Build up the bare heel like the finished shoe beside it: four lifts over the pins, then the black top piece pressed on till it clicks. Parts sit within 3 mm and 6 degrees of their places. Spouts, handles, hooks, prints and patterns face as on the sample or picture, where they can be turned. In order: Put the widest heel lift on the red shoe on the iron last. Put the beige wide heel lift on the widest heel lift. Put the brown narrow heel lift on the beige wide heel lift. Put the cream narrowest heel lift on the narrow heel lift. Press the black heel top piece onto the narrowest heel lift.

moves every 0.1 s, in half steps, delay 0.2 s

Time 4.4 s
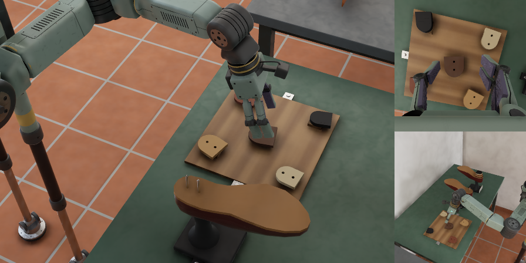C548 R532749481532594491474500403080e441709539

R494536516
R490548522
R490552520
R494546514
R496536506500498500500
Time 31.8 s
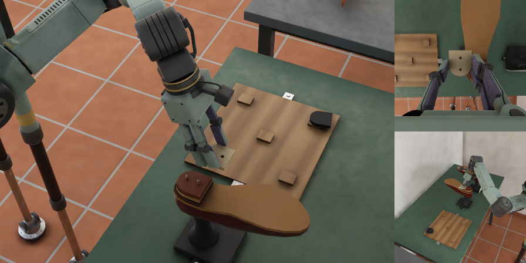C548 R503714430531594484453500412045e453684520

R484514488
R496506496500500500500
hold
hold
hold
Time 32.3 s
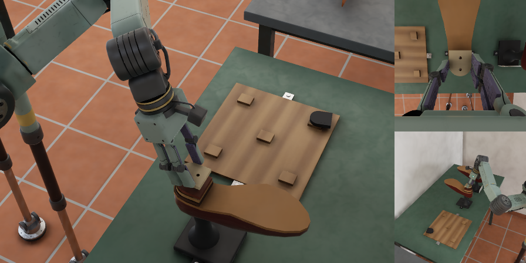C548 R492717423530594484454500411045e454683518

R500506502
R500514502
R500518500
R498518500
R498518500
R500518500
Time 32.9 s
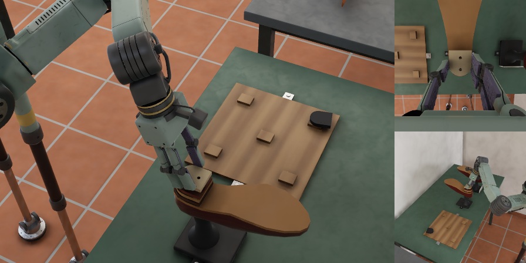C548 R492720423530594484454500411045e454684518

R500510500
R500504500
hold
hold
R500500500
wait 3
R500500500500500500510
R500500500500500500507
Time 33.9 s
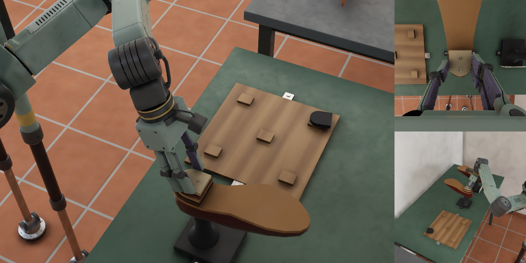C548 R492722423531594484454500411045e455685519

hold
hold
R500494500500500500507
R502478500
R510460510500498500500
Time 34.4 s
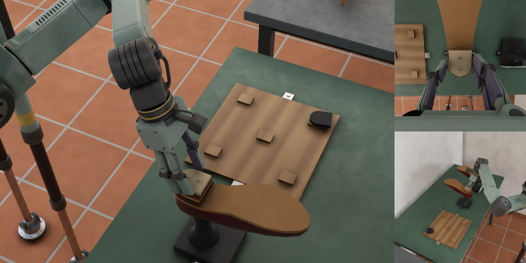C548 R492722423531594484454500411052e454685519

R528448530500496500500
R548452552500494500500
R567472568500492500500
R575498577500490500500
R579516581500490498500
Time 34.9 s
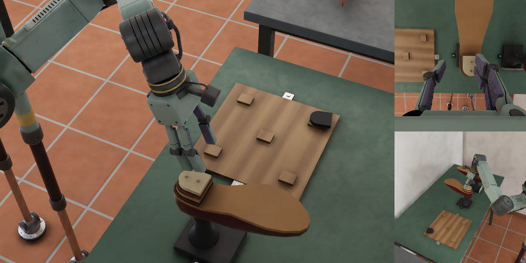C548 R499712430531594485457499410059e452683520

R575524579500492498500
R573532575500492498500
R571540573500492498500
R571546573
R569548571500494498500
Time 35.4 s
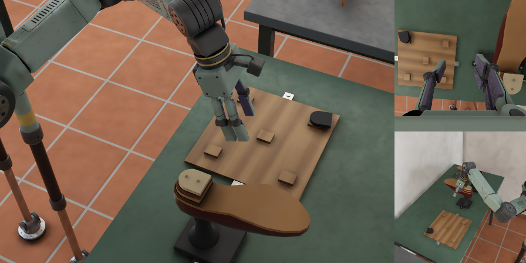C548 R517716449532594486463499407059e449689527

R567552570502494498500
R567552570502494498500
R569552569500494498500
R569552571500494498500
R569552569500494498500
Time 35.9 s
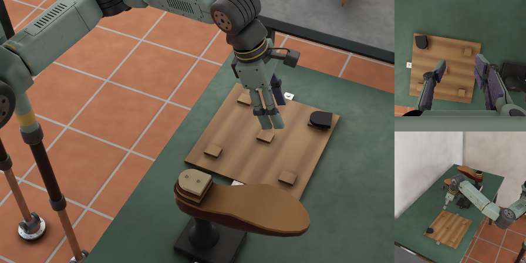C548 R537730470533594489469500405059e448698530

R569552569
R567552568500496498500
R564552566500494498500
R560556562
R550556548502496498500
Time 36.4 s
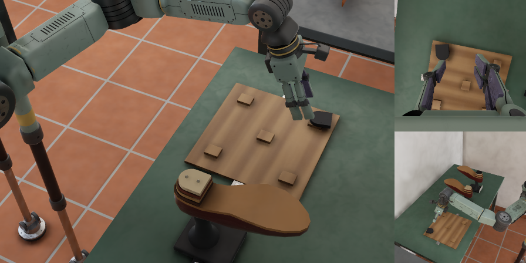C548 R555744488534593490473499404059e452705529

R530548530
R516534514
hold
R502504498
hold
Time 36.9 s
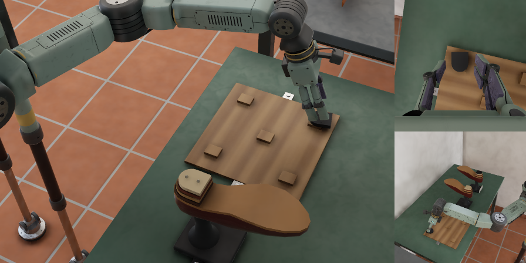C548 R564756498535593491475500403059e456712525

hold
R498510500
R498520502
R498528502
R498528500500498500500
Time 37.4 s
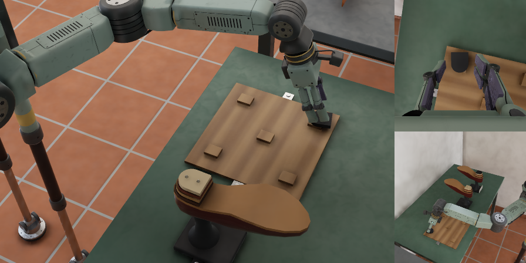C548 R564757497535593491475500403059e456712525

R498526500
R500520500500500500468
hold
R502502498
R502500500
